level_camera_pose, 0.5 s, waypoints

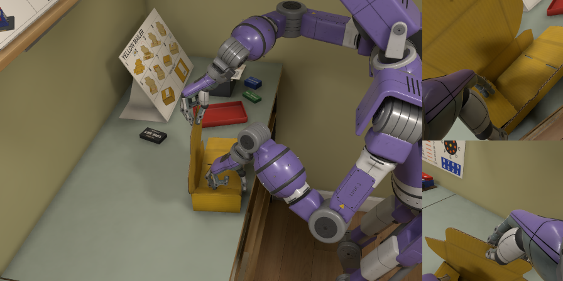R -80 851 1196, -5 96 -26, -99 -2 11, 0, tips 15 40 124, 24 53 125, 5 53 125, -10 44 56. L 15 1026 1104, 13 99 -5, 93 -14 -34, 75, tips 15 -3 124, 24 -91 125, 7 -94 125, -10 -40 66. Base. Camera 1921, -2 61 79, 100 4 0
R480713549495596474401498511000t500500500i500500500m500500500r500500500 L504757526513599495593486466075t500500500i500500500m500500500r500500500 B500500500

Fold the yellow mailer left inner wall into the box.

R480714549496596474401499510000t503523490i497488495m500490495 L501756523520596481570473434043t501483500i500515500m500516500
